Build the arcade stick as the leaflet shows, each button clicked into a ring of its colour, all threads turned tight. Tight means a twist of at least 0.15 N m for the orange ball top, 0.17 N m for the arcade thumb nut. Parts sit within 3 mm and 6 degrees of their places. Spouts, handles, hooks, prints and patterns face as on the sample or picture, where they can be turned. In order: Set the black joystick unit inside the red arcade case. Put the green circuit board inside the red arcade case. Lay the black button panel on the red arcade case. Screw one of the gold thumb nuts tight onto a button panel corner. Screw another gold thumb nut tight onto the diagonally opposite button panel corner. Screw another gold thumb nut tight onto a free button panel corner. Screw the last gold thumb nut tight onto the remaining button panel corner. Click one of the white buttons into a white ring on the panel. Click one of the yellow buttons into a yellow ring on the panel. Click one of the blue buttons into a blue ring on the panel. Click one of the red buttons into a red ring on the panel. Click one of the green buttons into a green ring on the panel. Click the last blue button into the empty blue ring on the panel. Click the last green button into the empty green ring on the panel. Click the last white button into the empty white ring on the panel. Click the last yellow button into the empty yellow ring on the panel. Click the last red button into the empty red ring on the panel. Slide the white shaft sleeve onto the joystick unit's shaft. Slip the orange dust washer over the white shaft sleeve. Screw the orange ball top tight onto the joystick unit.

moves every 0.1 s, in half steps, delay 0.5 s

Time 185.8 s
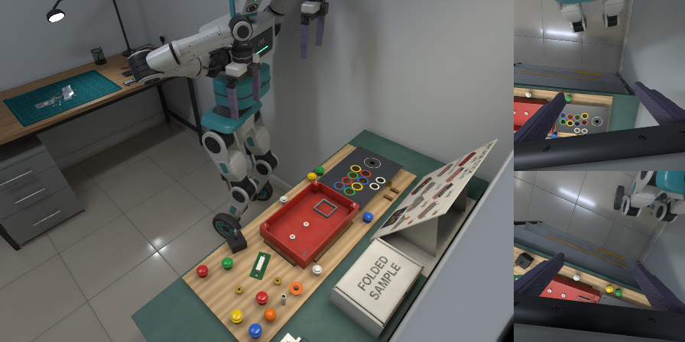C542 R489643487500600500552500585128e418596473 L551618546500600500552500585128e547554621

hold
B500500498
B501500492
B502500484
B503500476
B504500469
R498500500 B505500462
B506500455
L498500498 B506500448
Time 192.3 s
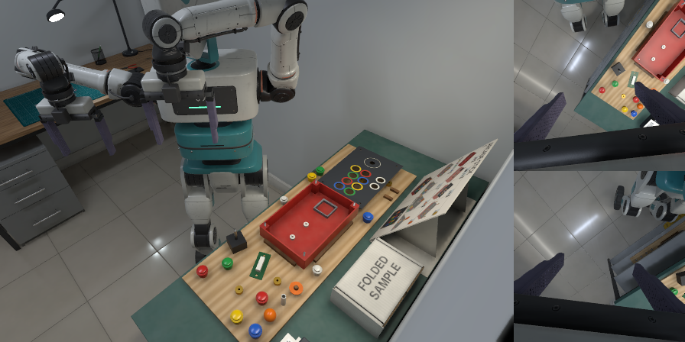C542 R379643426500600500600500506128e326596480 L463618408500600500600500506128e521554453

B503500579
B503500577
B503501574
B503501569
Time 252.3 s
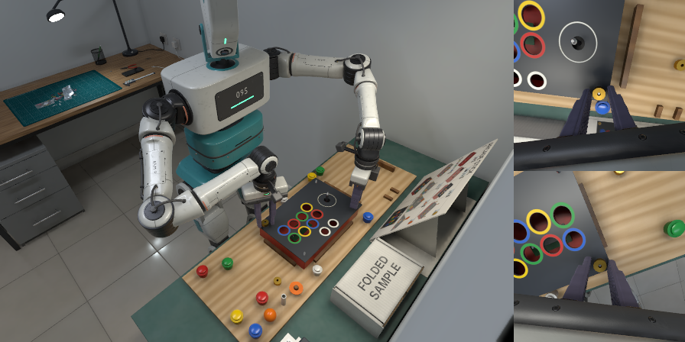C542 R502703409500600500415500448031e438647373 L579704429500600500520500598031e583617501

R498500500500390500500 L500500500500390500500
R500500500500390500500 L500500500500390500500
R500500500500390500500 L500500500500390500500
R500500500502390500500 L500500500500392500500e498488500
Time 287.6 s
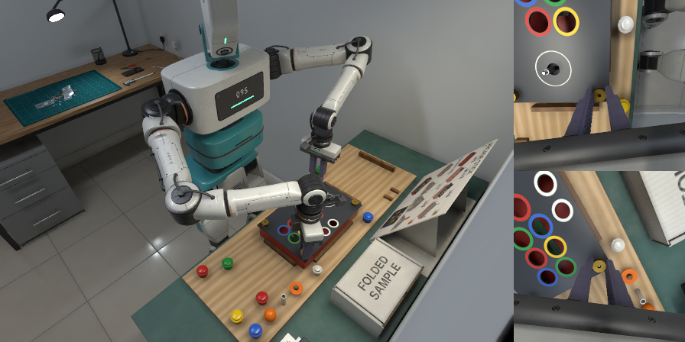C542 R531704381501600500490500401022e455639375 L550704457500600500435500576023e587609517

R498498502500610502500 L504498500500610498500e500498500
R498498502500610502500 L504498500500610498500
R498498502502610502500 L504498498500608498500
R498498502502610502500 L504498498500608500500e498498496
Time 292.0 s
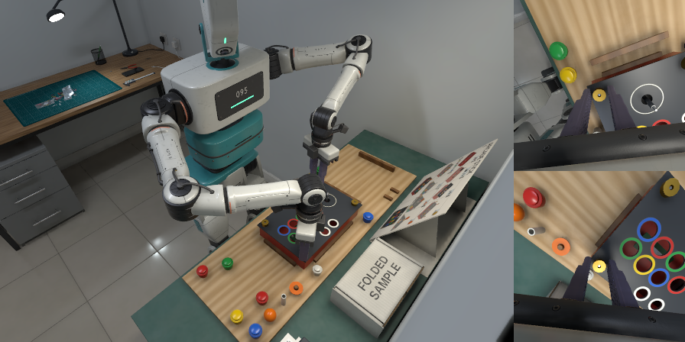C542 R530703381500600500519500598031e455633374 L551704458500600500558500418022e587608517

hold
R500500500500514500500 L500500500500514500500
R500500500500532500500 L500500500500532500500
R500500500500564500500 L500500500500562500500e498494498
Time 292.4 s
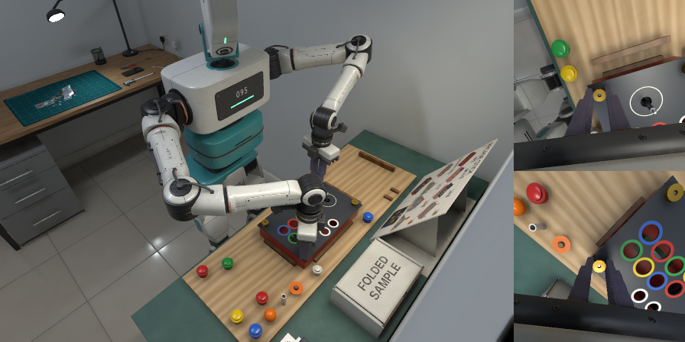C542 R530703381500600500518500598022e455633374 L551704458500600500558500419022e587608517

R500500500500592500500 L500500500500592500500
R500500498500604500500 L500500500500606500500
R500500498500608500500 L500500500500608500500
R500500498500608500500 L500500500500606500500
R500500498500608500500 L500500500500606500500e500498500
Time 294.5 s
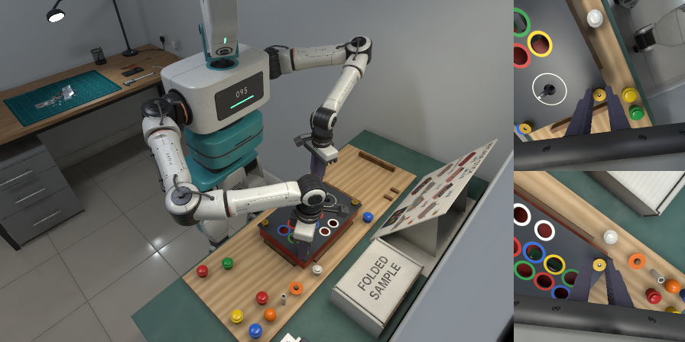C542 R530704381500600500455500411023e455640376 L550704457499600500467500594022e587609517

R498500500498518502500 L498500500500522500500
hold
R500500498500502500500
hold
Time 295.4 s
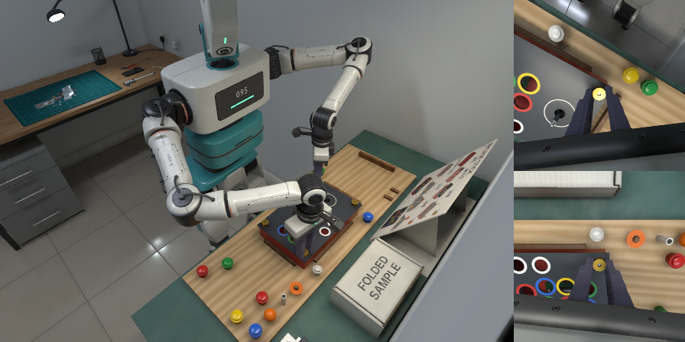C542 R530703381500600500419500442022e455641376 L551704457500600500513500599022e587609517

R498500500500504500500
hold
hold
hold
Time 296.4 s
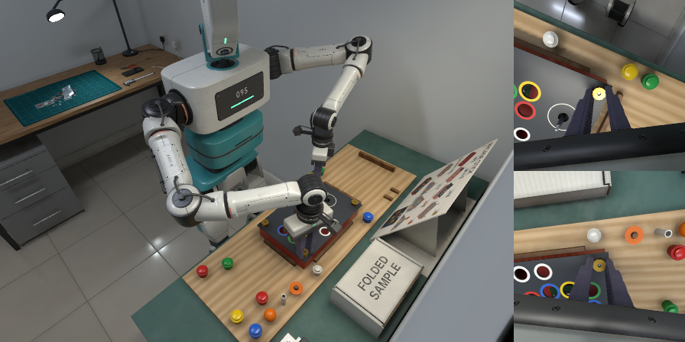C542 R530703381500600500413500451022e455642376 L551704457500600500525500597022e587608517

hold
hold
hold
R500484500 L500486500
R500468498500498500500 L498468498
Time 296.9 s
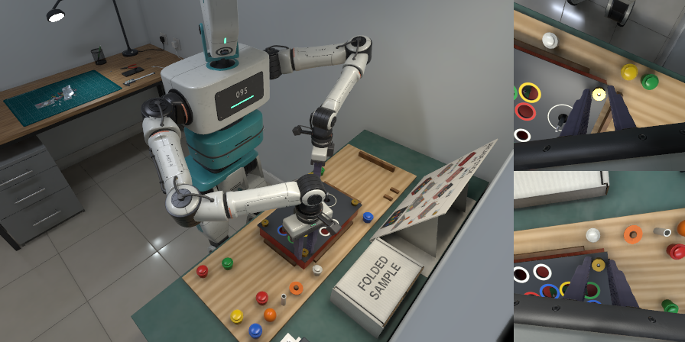C542 R530703381500600500412500452031e455642376 L551704457500600500526500597031e587608517

R494452494500492500500 L486454494500504500500
R482450486500484500509 L468450488500508500503
R462472470500460500500 L442478480502516500500
R440500454500434500500 L420512471500522500500
R430516446502422500500 L410528465500522500500
R430520446500420500500 L410530465500522502500e465512410
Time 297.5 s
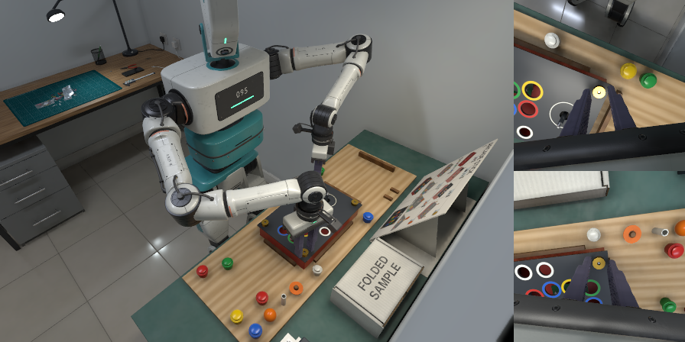C542 R530699380500600500413500451031e455639375 L550699457500600500526500597031e586606517

R430522446500420500500 L420532469500522502500
R428522446500420502500 L436532478500520500500
R428520446500420500500 L460530486498514500500
R428520446500420500500 L484524494498508502500
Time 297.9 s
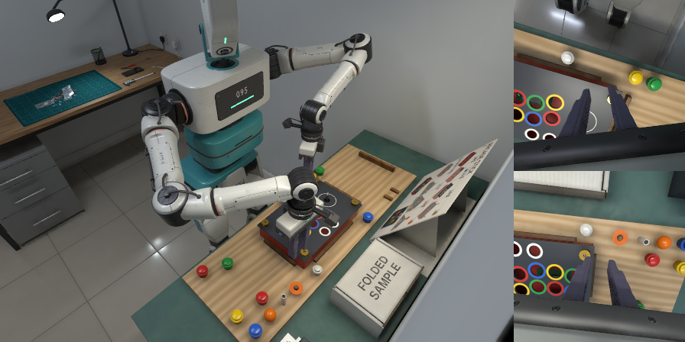C542 R520694373500600500437500423040e443637371 L536697452501600500539500592034e582605502

R430520444500420500500 L496514500
R430520444500420500500
R432518448500424500500
R440518454500432500500
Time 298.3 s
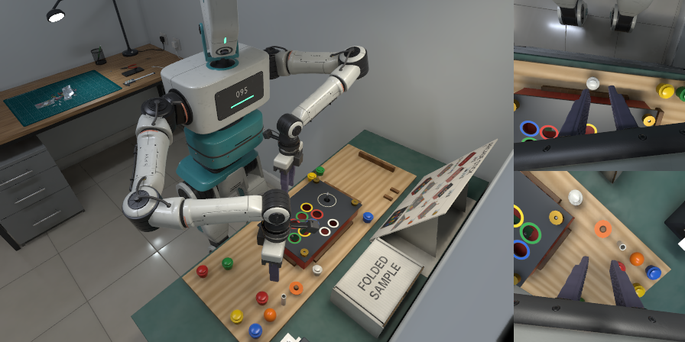C542 R502700359500600500500500400040e428636369 L520704446501600500553499585034e575609488

R456514466500448502500
R472508478500468502500
R486502490500484500500
hold
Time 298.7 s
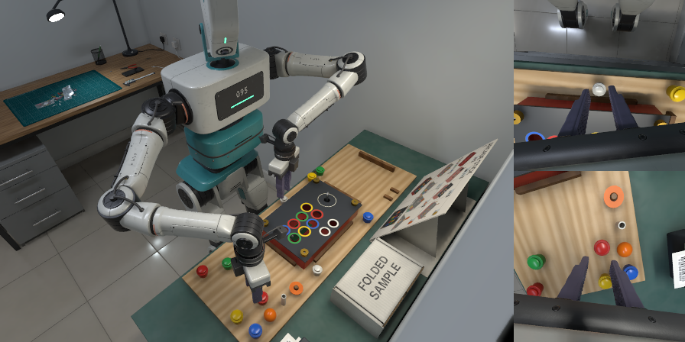C542 R487704347501600500556500417040e415635370 L519706446500600500554500584034e575610488

hold
R502500500
hold
hold
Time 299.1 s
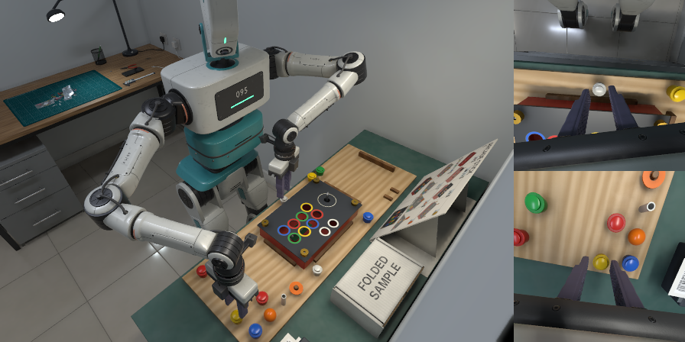C542 R480706341500600501576500435040e411635371 L519706446500600500554500584034e575610488

R502514494 L502514498
R504526490 L504526496
R504530494 L504530496
R502528498 L502526498
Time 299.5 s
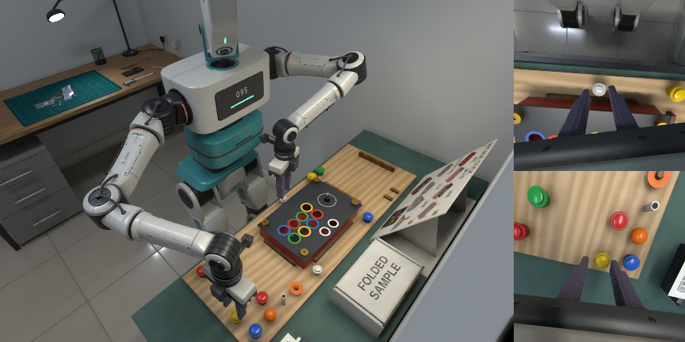C542 R480706341500600500576500435040e411635371 L519706446500600500554500584034e575610488

R500516500 L500516500
hold
R500500500
R498500500498500500460 L500500500500500500466
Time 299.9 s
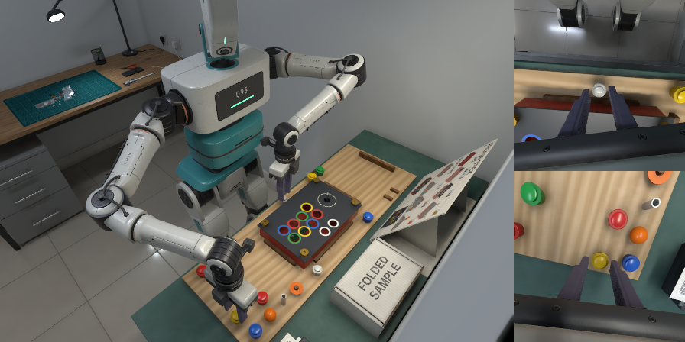C542 R481711340500600501576500435040e413636371 L520711445500600500554500584034e575613487

hold
R500500500
hold
hold
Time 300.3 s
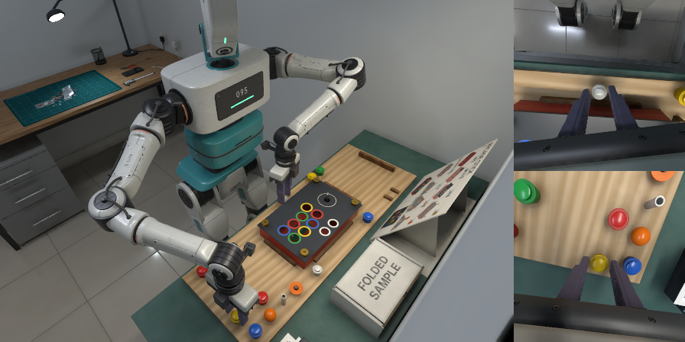C542 R481712340500600500576500435040e413637371 L520713445500600500554500584034e575614486

hold
hold
hold
L500484500
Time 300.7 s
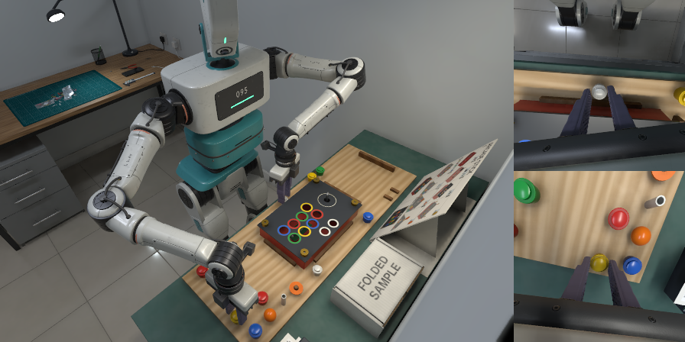C542 R481713340500600500576500435024e413637371 L520713445500600500554500584018e575614486

L500466500
L500440500
L504422498
L516422484e498450516
L532434468e500466514
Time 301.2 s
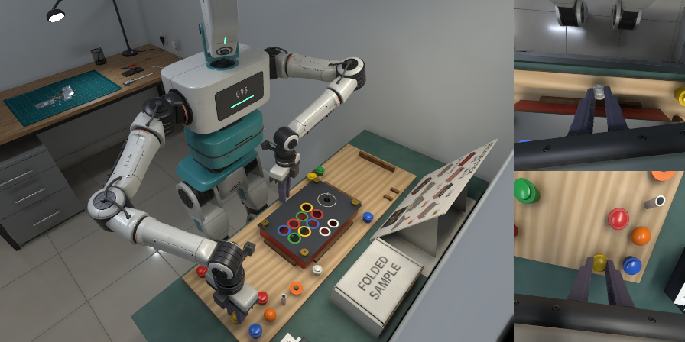C542 R481713340500600500576500435023e413637371 L520711445500600500554500584017e575614487

L552466448e502490508
L568498434e502512498
L574510429
L575512427
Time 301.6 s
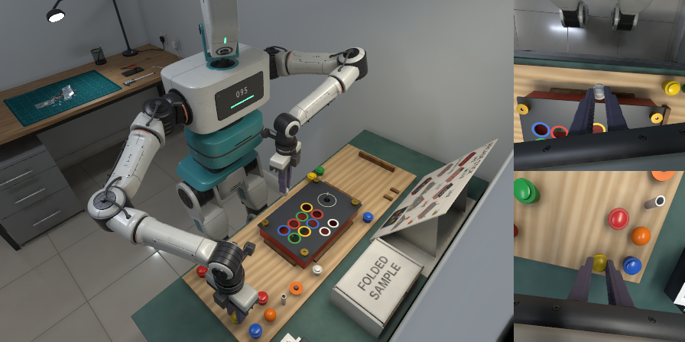C542 R481712340500600500576500435023e413637371 L522694443500600500554500584017e575605490

L575512427
L572512429
L568510432
L558508440
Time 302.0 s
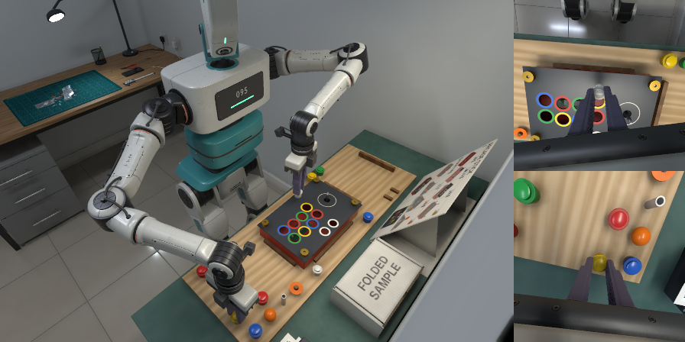C542 R481712340500600500576500435023e413637371 L535693430499600501554500584017e576606490

L542506458
L526506474
R500500500 L512504488
hold
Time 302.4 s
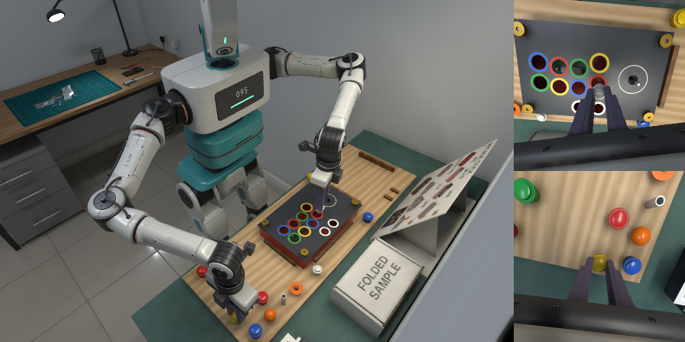C542 R481712340500600500576500435023e413637371 L551695415499600501554500584017e573612485

hold
hold
L500512500
L498526500
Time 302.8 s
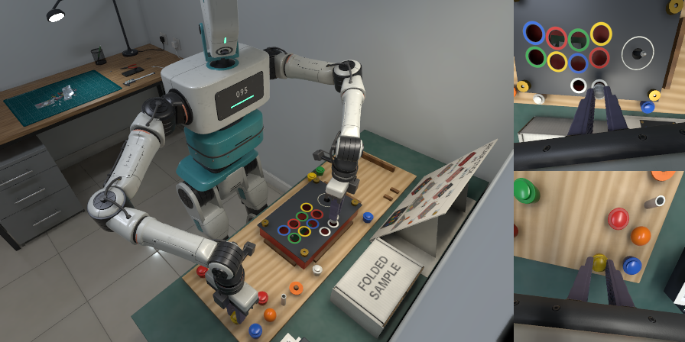C542 R481713340500600500576500435023e413637371 L557696409500600500554500584017e571614481

L498532500
L500532500
L500532500
L500530500
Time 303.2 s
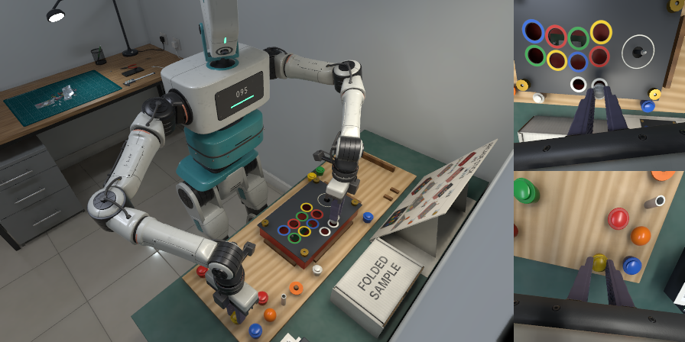C542 R481713340500600500576500435023e413637371 L557697409500600500554500584017e571615481

L500530500
L500540500
hold
L500538500
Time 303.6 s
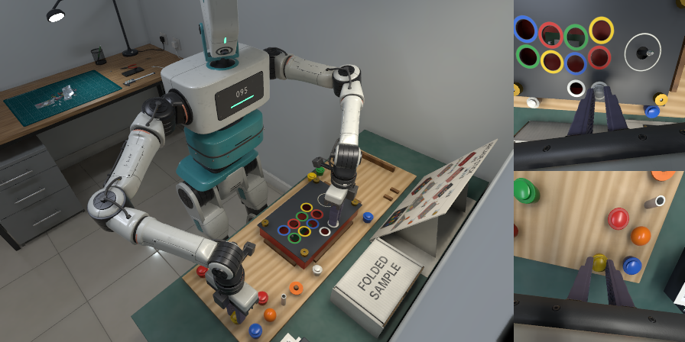C542 R481712340500600500576500435023e413637371 L557703409500600500554500584017e570618481

hold
hold
R502488496 L500526498500500500510
R504470498 L500514498500502500506
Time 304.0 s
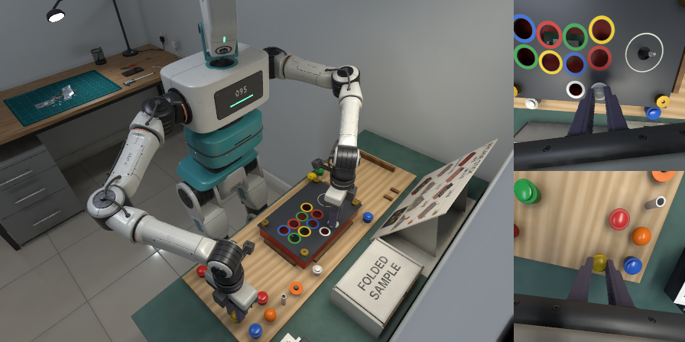C542 R481712340500600499576499435023e413637371 L557704409500600500554500584017e570619480

R508446504 L500506498
R516432516 L500498498500500500500
R536442540
R554464562 L500494500
R561482574 L500484500
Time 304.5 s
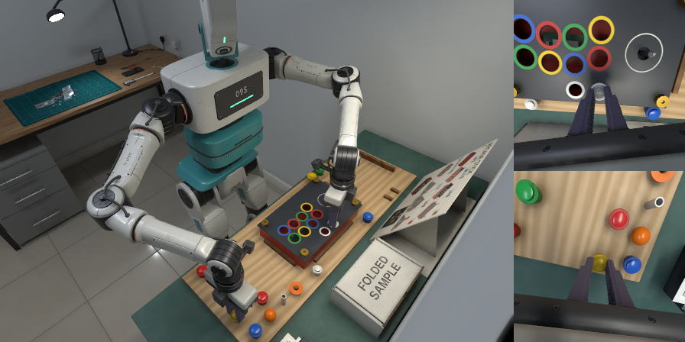C542 R481708340500600500576500435023e412636371 L557704409500600500555500584017e570619480

R565494578 L506472502500500500516
R565500578502500500500 L528466512500502500500e512476516
R565502578 L556468522500504500500e522474532
R565500578 L578482533500506500500
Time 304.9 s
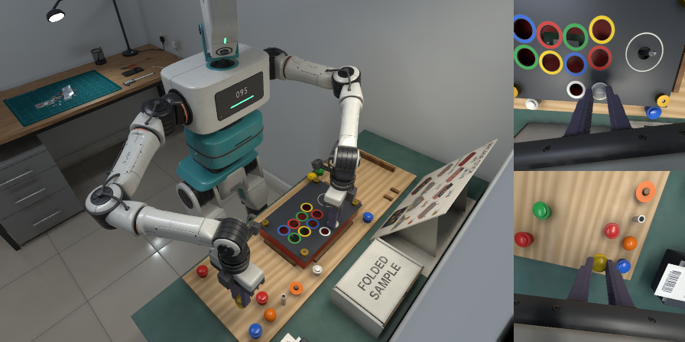C542 R490697350500600499576499435023e416633370 L557703409500600500555499584023e570618480

R565500576 L590496539500506500500
R567500576 L596504541500506500500
R567500578 L592508539500508500500
R565500578 L570528528500508500500
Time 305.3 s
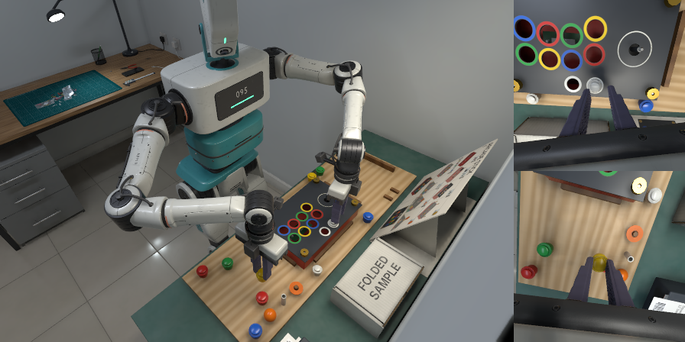C542 R502696366500600500576500435023e428635369 L563697411501600500556500583039e573614484

R563500576 L546548518500506500500
R558500568 L522546508
R552500560 L506532502500502498500
R538498544 L498516500
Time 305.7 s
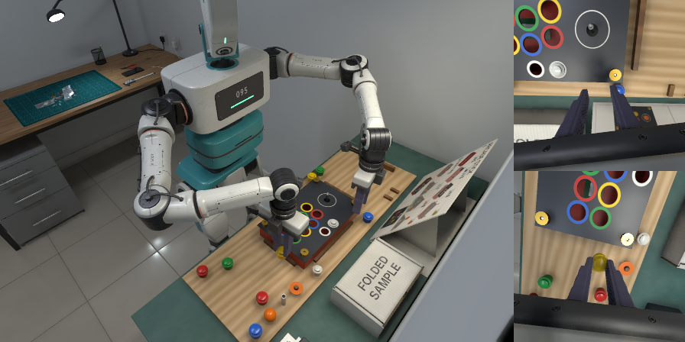C542 R517696383500600500576500435023e444637371 L583697420500600500560500580039e579615494

R522498526
R510500510 L500500498
hold
hold
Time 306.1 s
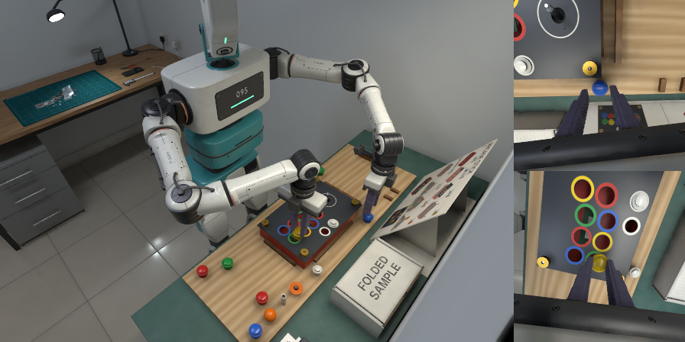C542 R530696398499600500576501435023e459638377 L590706422500600500563500578039e581620495

hold
L502512500
L506526498
L506530498
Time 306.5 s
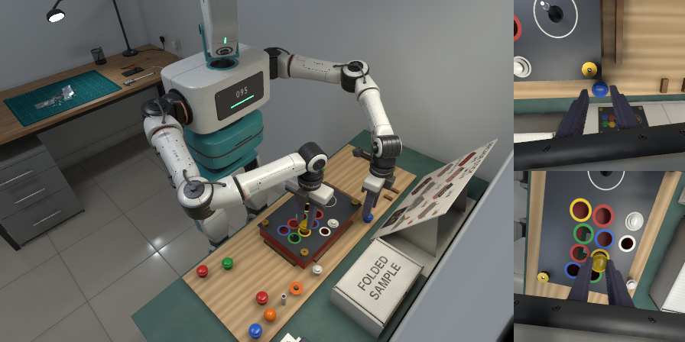C542 R533696402500600500576500435023e462638378 L590706422501600500563500578039e580620495

R500502500 L502524498
R500514500 L500514500
R500526498 L500506502500500500460
R500530498
R498530500 L500500500
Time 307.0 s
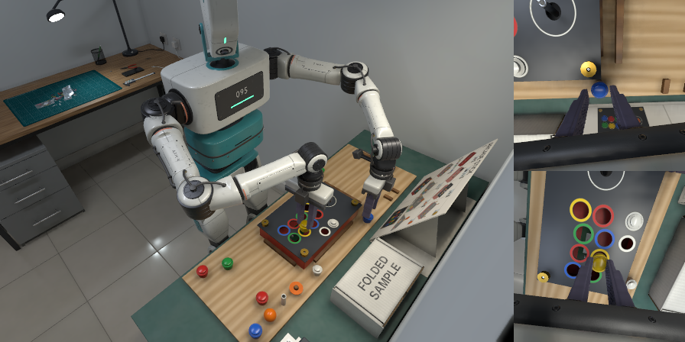C542 R533696402500600500576500435023e462638378 L590711422500600500563500578039e580623494

R500530500
R500528500
R498532500
R498540500
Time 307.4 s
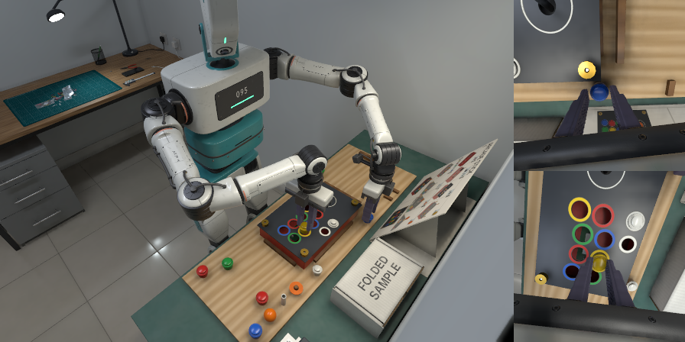C542 R533700402500600500576500435023e462640379 L590713422500600500563500578039e580624494

R498542500
hold
hold
hold
